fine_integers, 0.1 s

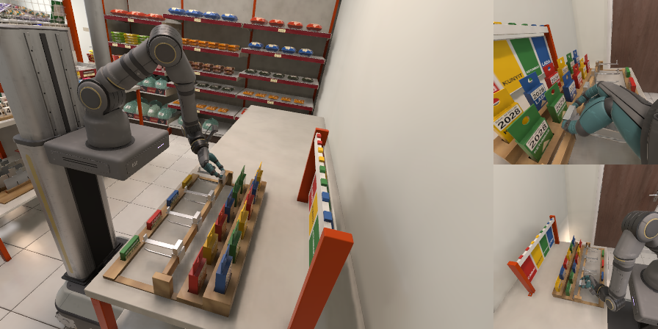R 444 57 870, 81 1 -59, 0 -100 -1, 15, tips 13 20 104, 14 57 105, 5 38 53. Base. Camera 650 -632 1313, -15 86 -48, 97 23 11
44384,5727,87032,-27934,-17,-14233,1463,1257,2018,10425,1360,5717,10504,546,3766,5292,0,0,0

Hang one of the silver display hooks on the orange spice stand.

44764,5761,91750,-27937,-16,-14250,0,1411,3716,9916,1550,4051,9998,547,3768,5282,0,-6,-4
